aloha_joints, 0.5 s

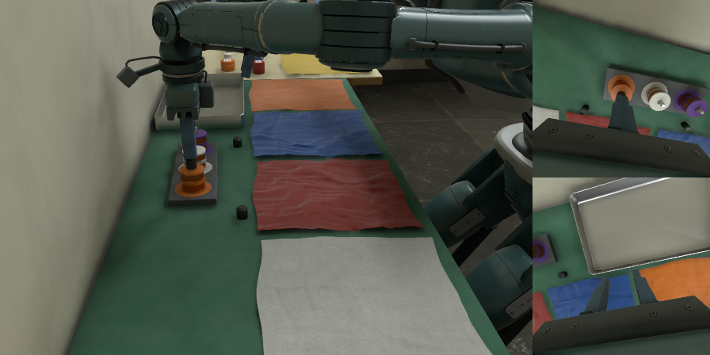R joints 90 62 -84 111 -99 86 -131, 476 -280 113, 26 0 -97, 1 -100 0, 40. L joints 97 17 -101 63 -80 86 -134, 573 101 84, -1 0 -100, 0 -100 0, 0. Torso joints 267. Base. Camera 476 939 449, -3 -89 -45, -100 4 -1
[1.687, 0.292, -1.757, 1.102, -1.398, 1.495, -2.345, 0.00, 1.568, 1.082, -1.465, 1.937, -1.726, 1.495, -2.292, 0.36, 0.267, 0.000, 0.000, 0.000]

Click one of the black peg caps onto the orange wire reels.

[1.691, 0.287, -1.755, 1.096, -1.396, 1.500, -2.346, 0.25, 1.568, 1.081, -1.465, 1.937, -1.727, 1.495, -2.292, 0.36, 0.268, 0.000, 0.000, 0.000]
